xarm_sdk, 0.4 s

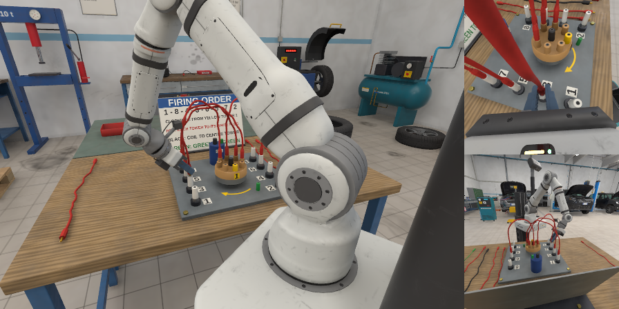R 521 -132 103, -14 -65 -75, -98 21 0, 13. Base. Camera -31 344 475, 56 -72 -40, -79 -61 0
arm.set_servo_cartesian([521.0, -132.5, 103.0, -179.8, -41.3, -102.2])
arm.set_gripper_position(102)
base.move(0.0, 0.0, 0.0)

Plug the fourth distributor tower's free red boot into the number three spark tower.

arm.set_servo_cartesian([522.0, -132.1, 97.1, -179.8, -40.8, -102.1])
arm.set_gripper_position(0)
base.move(-0.1, 0.0, 0.0)
